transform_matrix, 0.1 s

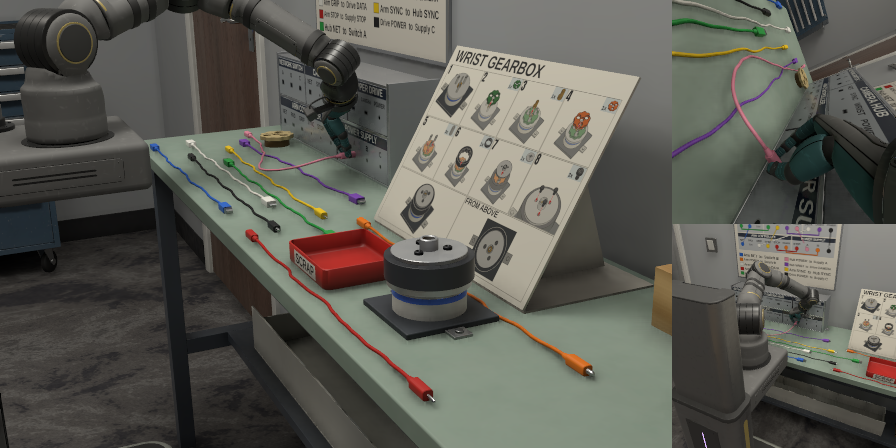R 567 29 844, 33 -1 -94, 2 100 0, 5, tips 13 26 105, 14 50 106, 5 38 53. Base. Camera -74 -1542 1224, 35 89 -30, 93 -38 -4
matrix: -0.944 0.017 0.329 0.567 0.016 1.000 -0.008 0.029 -0.329 -0.002 -0.944 0.844; gripper: 0.005; thumb: 0.013 0.026 0.105; index: 0.014 0.050 0.106; middle: 0.005 0.038 0.053
base: 0.000 0.000 0.000

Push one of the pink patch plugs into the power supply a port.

matrix: -0.944 0.017 0.329 0.559 0.016 1.000 -0.008 0.029 -0.329 -0.002 -0.944 0.860; gripper: 0.013; thumb: 0.013 0.021 0.105; index: 0.012 0.057 0.105; middle: 0.005 0.037 0.057
